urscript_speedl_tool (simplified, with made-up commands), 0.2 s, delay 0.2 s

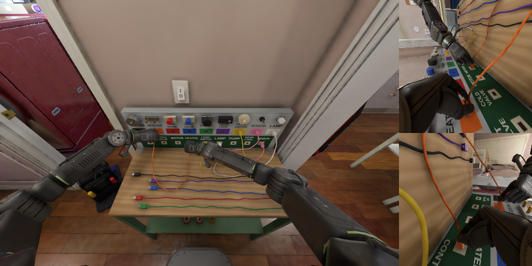R -48 598 484, 0 66 75, -100 0 1, 0, tips 14 32 105, 14 44 106, 6 38 52, -9 36 47, -18 35 43. L -236 509 482, 1 64 77, -100 0 1, 2, tips 13 -29 104, 14 -50 104, 5 -37 60, -9 -34 54, -18 -33 48. Base. Head 0 45. Camera 1463, 0 71 71, 100 0 0

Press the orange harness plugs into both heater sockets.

right: speedl(in_tool([0.000, 0.000, 0.000, 0.00, 0.00, 0.00]), a=5)
right: rq_move(255)
right: set_thumb([0.000, 0.000, 0.000])
right: set_index([0.000, 0.000, 0.000])
right: set_middle([0.000, 0.000, 0.000])
right: set_ring([0.000, 0.000, 0.000])
right: set_little([0.000, 0.000, 0.000])
left: speedl(in_tool([0.000, -0.006, -0.020, 0.00, 0.00, 0.00]), a=5)
left: rq_move(255)
left: set_thumb([0.000, -0.014, -0.004])
left: set_index([0.002, 0.012, -0.002])
left: set_middle([0.000, 0.000, 0.000])
left: set_ring([0.000, 0.000, -0.005])
left: set_little([0.000, 0.000, 0.000])
set_base([0.000, 0.000, 0.00])
set_head([0.00, 0.00])
